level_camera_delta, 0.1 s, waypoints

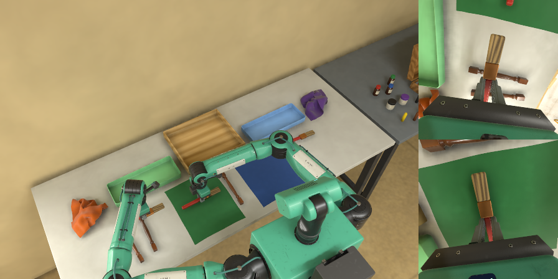R -74 1541 938, 1 100 1, 50 1 -86, 15. L -320 1474 816, 0 100 1, 51 1 -86, 15. Base. Camera 1566, -2 77 64, 100 2 0

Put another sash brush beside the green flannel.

R500502500500500500485 L499499500499500500485 B500500500
